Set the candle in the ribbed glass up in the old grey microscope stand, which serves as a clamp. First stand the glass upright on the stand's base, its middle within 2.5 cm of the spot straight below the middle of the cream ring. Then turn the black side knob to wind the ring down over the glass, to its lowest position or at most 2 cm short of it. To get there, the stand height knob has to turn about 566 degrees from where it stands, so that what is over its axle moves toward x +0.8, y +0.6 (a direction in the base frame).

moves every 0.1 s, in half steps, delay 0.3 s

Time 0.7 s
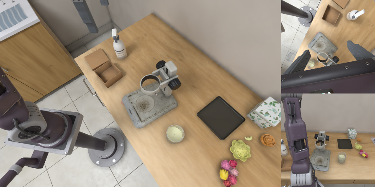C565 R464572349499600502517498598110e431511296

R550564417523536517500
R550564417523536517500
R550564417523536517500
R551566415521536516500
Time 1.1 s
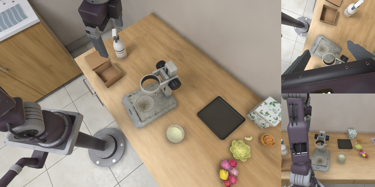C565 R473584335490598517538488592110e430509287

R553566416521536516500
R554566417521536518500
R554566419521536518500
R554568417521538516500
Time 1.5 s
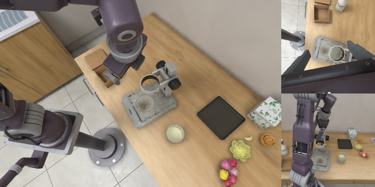C565 R485599315485590540565479573110e440511279

R554568419523538517500
R554570419523536517500
R554570419521536516500
R555572421521536516500
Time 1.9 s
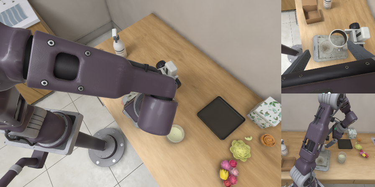C565 R495612300487581556583478552110e454517271

R556574424523536517500
R556576424522538519500
R556578429521538516500
R556584433521538516500
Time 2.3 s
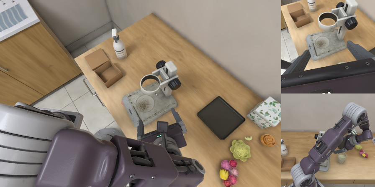C565 R506627283493569572595483525110e470533253

R549586443519534515500
R542582460517526512500
R531570479510518507500
R518552495505512504500
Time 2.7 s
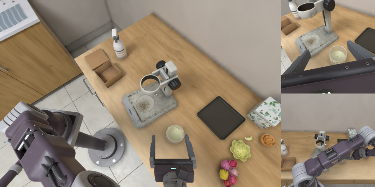C565 R518646267507554584600496494110e479564232

R510530502
hold
hold
hold
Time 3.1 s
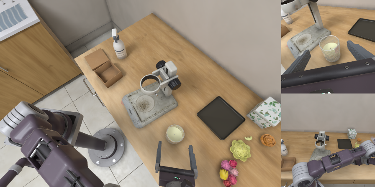C565 R523658264513549586599500485110e481578228

hold
R502510510
R503524519
R506542536
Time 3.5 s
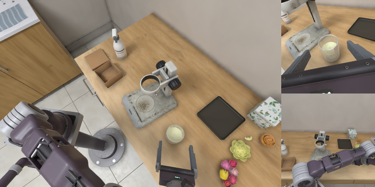C565 R523658264513550586599500485110e481577229

R508554547
R508556552
R508552552
R508540545
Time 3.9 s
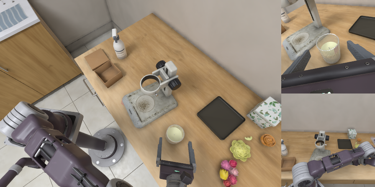C565 R524664270513550586599500485110e483581230

R508530536498500499460
R505520524498500499460
R502512516500500500460
R500504509
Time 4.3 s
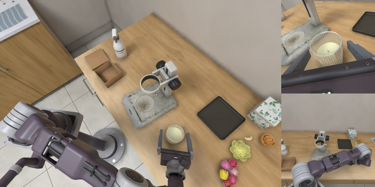C565 R526674280513550586599500485110e486589235

R501500503500502500460
R500500500500500500460
R500500500500500500490
R500500500500500500490
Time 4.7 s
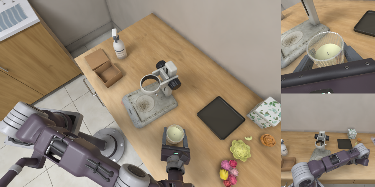C565 R526676283513550586599500485076e487591237

R500500500500500500490
hold
hold
R500492500
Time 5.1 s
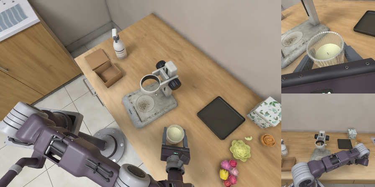C565 R526676283513550586599500485076e487591237

R500482500
R501466498
R500458500
R500458500
R500466500
R501480498
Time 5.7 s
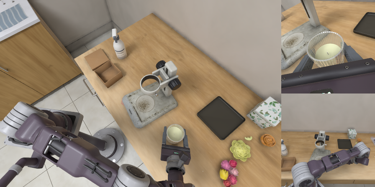C565 R526672283513550585599500484076e487585237

hold
R500498500
hold
hold
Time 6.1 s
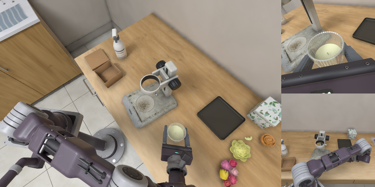C565 R526666283513550586599500485076e486581237

R488498512
R475500526
R458500549
R441500568
R432498579
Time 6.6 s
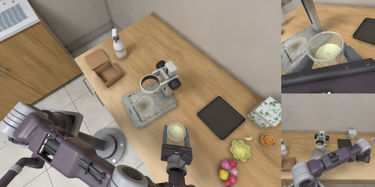C565 R524666285513550586599500485076e486579237

R430498583
R435498587
R441500588
R454500584
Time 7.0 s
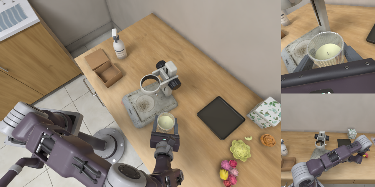C565 R514666297514550585599500484075e486575238

R468500582
R483500573
R493500565
R500506550
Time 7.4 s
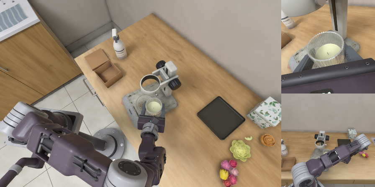C565 R503667315514550585599500484075e487575240

R502514534
R503518519
R501516507500500500525
hold
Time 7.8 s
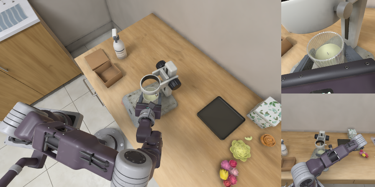C565 R500668329513550586599500485075e490579245

hold
hold
hold
hold
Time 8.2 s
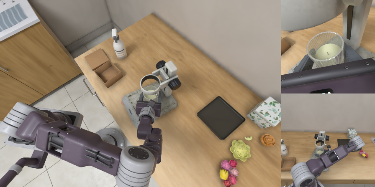C565 R501671331513550586599500485076e491583246

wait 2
R499498482
R496492461501500498500
R491486432501498487500
R489480416504494476472
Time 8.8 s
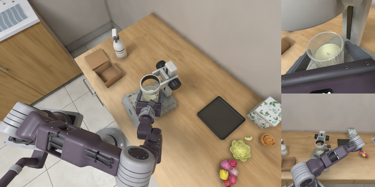C565 R501671331513550586599500485100e490583245

R498476420506492461500
R510472434509490449500
R518466445510488443500
R525462450510488443500
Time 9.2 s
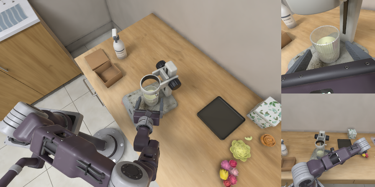C565 R499668318516548586599491486100e486580236

R528460456510490443500
R532458457511490441500
R536456459509490441500
R538454464510490443500
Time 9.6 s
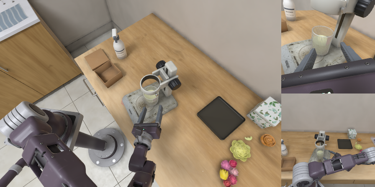C565 R502661306525534591589455492072e477582222

R540454470510490443500
R542454475511490441500
R545456487510490443500
R547456499510490443500
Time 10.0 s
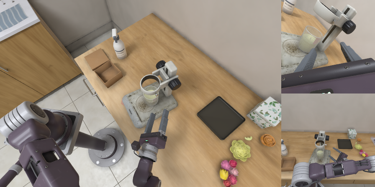C565 R510652297528516595563422494072e471586216

R544462519510490443500
R538472537511492441500
R529482552510492443500
R520488559510492443500
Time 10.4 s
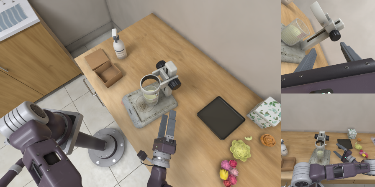C565 R519642294523498597525404492072e472592216

R511492559510492448500
R504494554510492454500
R502494545506494468500
R502496536503498479500
